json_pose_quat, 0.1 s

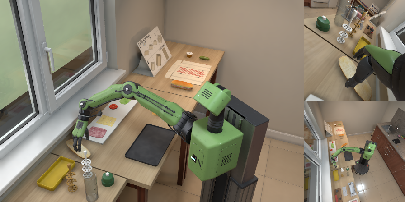R 453 -583 66, -2 -2 -100, 80 61 -3, 87, tips 15 -4 124, 24 97 126, 6 99 125, -10 40 66. Base. Camera 891 796 1281, -45 -70 -55, -85 53 2
{"arm": {"position": [0.453, -0.583, 0.066], "rotation": [0.002, -0.444, -0.896, 0.015], "gripper": 0.087, "thumb": [0.015, -0.004, 0.124], "index": [0.024, 0.097, 0.126], "middle": [0.006, 0.099, 0.125], "ring": [-0.010, 0.040, 0.066]}, "base": [0.000, 0.000, 0.000]}

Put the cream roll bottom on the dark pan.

{"arm": {"position": [0.461, -0.593, 0.055], "rotation": [-0.017, -0.490, -0.871, 0.024], "gripper": 0.082, "thumb": [0.015, 0.000, 0.125], "index": [0.024, 0.097, 0.125], "middle": [0.006, 0.096, 0.125], "ring": [-0.010, 0.040, 0.065]}}
